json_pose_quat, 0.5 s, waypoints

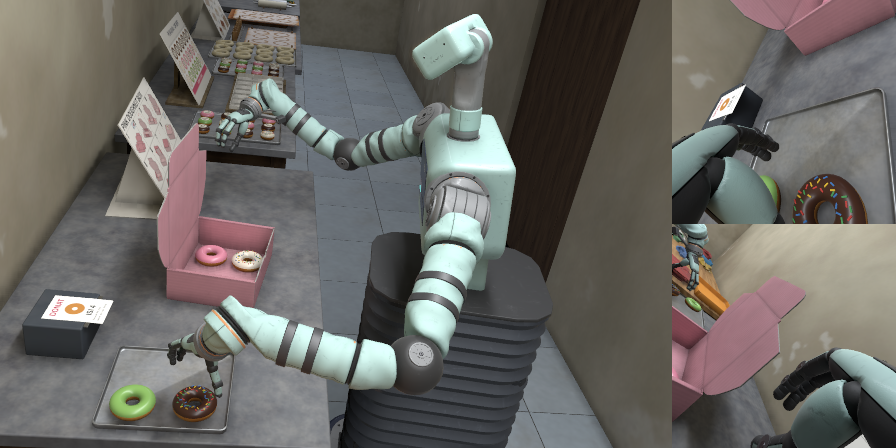R 597 -291 1016, 23 44 -87, 40 77 50, 35, tips 13 16 104, 18 63 105, 4 63 105. L 472 439 876, 0 0 -100, -80 60 0, 81, tips 13 18 99, 17 -96 100, 3 -97 101. Base. Camera 255 1302 1676, 1 -88 -47, -99 -8 13
{"right": {"position": [0.597, -0.291, 1.016], "rotation": [0.063, 0.232, 0.938, 0.251], "gripper": 0.035, "thumb": [0.013, 0.016, 0.104], "index": [0.018, 0.063, 0.105], "middle": [0.004, 0.063, 0.105]}, "left": {"position": [0.472, 0.439, 0.876], "rotation": [0.000, 0.448, -0.894, 0.000], "gripper": 0.081, "thumb": [0.013, 0.018, 0.099], "index": [0.017, -0.096, 0.100], "middle": [0.003, -0.097, 0.101]}, "base": [0.000, 0.000, 0.000]}

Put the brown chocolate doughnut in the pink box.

{"right": {"thumb": [0.013, 0.015, 0.104]}, "left": {"position": [0.473, 0.445, 0.827], "gripper": 0.074, "thumb": [0.012, 0.003, 0.104], "index": [0.017, -0.080, 0.105], "middle": [0.003, -0.082, 0.105]}}
